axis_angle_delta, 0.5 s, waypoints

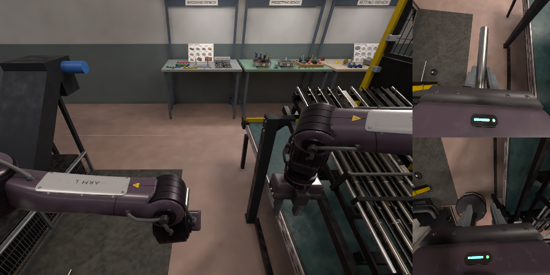R 477 -221 250, 0 1 -100, -1 -100 -1, 42. L 508 69 173, 61 0 -79, 0 -100 0, 21. Base. Head 0 33. Camera 146 -1 709, 84 0 -55, 0 -100 0

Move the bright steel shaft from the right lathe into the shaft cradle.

right position: -0.1 0.0 0.0
left position: -0.1 0.0 0.2; rotation: 0.09 -1.00 0.02 0.4; gripper: 0.0
base: 8.0 0.2 0.0
head: 0.1 0.0
